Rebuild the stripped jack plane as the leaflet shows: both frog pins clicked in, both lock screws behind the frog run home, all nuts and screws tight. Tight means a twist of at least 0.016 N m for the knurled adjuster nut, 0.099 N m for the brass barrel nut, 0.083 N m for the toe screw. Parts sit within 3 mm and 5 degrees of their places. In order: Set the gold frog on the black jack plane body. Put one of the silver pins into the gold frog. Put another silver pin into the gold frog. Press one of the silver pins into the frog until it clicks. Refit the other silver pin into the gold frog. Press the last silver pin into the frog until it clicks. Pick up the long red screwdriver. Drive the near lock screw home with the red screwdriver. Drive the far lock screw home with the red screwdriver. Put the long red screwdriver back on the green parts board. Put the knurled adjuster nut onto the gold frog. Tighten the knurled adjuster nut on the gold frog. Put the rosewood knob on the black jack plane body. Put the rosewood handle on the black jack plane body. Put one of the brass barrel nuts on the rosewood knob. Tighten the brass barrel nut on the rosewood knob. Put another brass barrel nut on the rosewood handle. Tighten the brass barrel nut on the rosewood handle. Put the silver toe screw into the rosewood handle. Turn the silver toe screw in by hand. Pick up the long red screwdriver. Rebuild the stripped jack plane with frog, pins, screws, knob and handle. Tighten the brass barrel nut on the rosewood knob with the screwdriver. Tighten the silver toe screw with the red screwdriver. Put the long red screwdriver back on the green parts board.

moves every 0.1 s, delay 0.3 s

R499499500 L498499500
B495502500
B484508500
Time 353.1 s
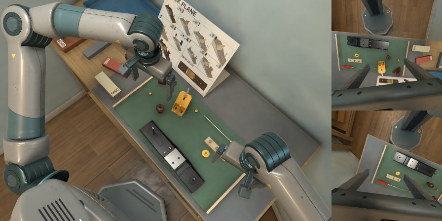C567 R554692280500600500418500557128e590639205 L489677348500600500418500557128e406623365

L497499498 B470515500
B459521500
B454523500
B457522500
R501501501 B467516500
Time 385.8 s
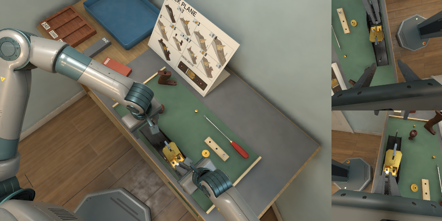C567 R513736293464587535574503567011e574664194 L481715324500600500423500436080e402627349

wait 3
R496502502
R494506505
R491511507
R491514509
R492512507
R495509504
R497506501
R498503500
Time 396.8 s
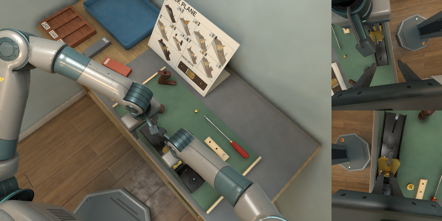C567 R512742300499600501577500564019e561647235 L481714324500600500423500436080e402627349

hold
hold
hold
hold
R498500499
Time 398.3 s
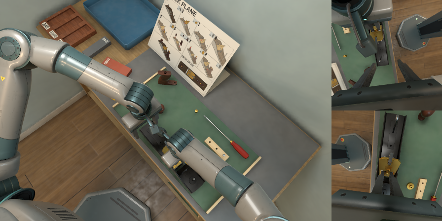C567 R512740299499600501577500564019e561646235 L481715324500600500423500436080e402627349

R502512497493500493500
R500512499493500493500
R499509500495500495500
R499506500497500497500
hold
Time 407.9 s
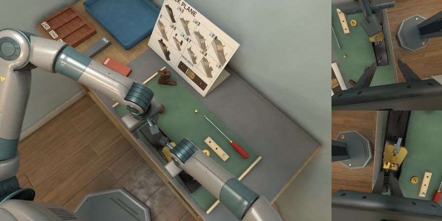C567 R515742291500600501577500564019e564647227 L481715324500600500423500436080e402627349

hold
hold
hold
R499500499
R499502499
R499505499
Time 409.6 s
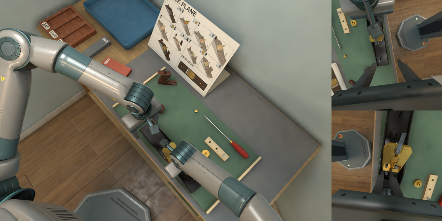C567 R515748292500600501577500564019e564650230 L481715324500600500423500436080e402627349

hold
hold
hold
hold
R499497500
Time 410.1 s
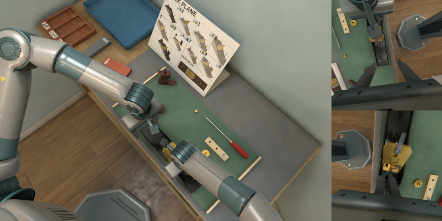C567 R515748291500600500577500564011e564650230 L481715324500600500423500436080e402627349

R499494500
R499490500
R499487500
R498480499
R498473499
R498469499
R499470499
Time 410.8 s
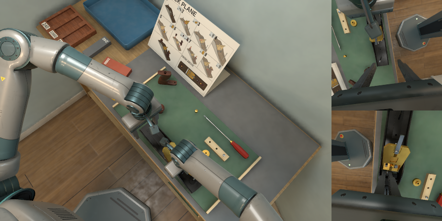C567 R515745292500600500577500564011e564649229 L481715324500600500423500436080e402627349

R499476500e497488495
R499483500e497491497
R499490500
hold
hold
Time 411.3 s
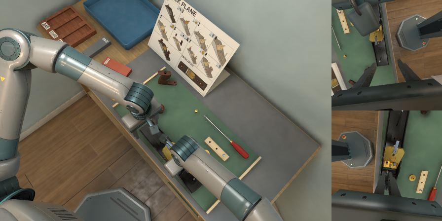C567 R515734291500600500577500564011e563644226 L481715324500600500423500436080e402627349

hold
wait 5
R505498507 L487499508
R513497515 L475499516
R523497528 L465499523
R528497537e498507516 L464499524e463504513
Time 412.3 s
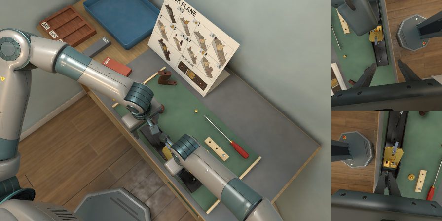C567 R515733292500600500577500564011e563642226 L481715324500600500423500436080e402627349

R526500546e494508527 L473499517
R520504551e490509536
R510510554e486512545
R501514555e483514548
R495520550e483516546
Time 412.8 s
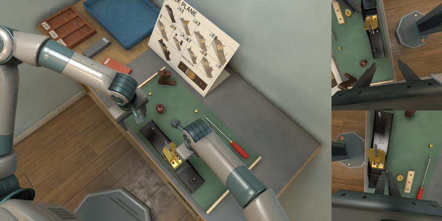C567 R524732305499600499577501564011e562644230 L469715332500600500423500436080e390628353

R493524541
R495525527
R497524514
R499519504
R499513500
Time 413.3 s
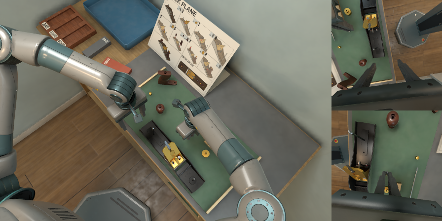C567 R525740326500600499577501564011e556650248 L469715332500600500423500436080e388628353

hold
hold
hold
hold
R499500499
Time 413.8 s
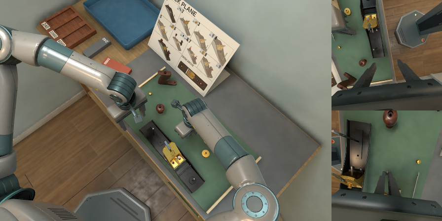C567 R525746328500600500577500564011e555654252 L469715332500600500423500436080e388628353

R499502499
R499503499
R500504499
R500504499
R500504499
hold
R499501500
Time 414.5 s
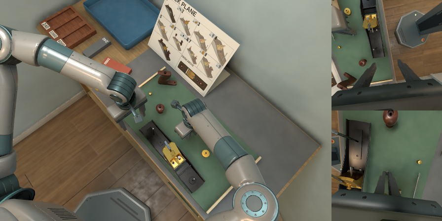C567 R524748328500600500577500564011e555655253 L469715332500600500423500436080e388628354

hold
hold
R499499499
hold
hold
hold
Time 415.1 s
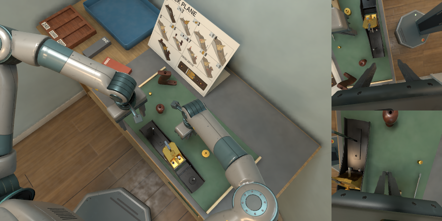C567 R525749328500600500577500564011e555656253 L469715332500600500423500436080e388628354

hold
R500499499
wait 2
R500499499500500500511
R499498499
R499492499
R499484499501501500500
R502474496
R504469493
R504475493500500500500
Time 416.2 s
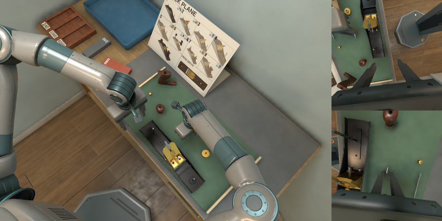C567 R525749328500600500577500564022e555656253 L469715332500600500423500436080e388628354

R502485496500500500503
hold
hold
hold
hold
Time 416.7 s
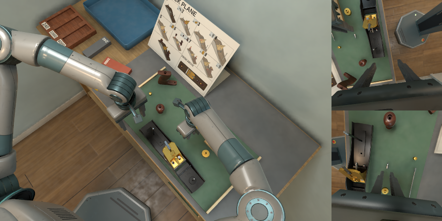C567 R526739326500600501577500564022e556651249 L469715332500600500423500436080e388628354

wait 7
R499500499501508502500e500499499
R499500498503519504500
R500500498505533506500
R500500497506544509500
R500501498506550512500
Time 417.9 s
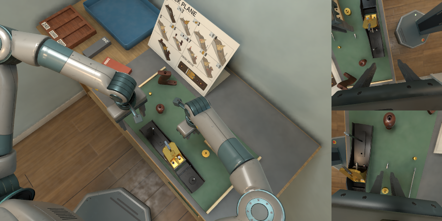C567 R526739326500600500577500563025e556651249 L469715332500600500423500436080e388628354

R500501498505553514500e512502477
R500501498504553515500
R500500498503553517500
R499500498501553518500 L499499500
R499500498500553520500e511505477
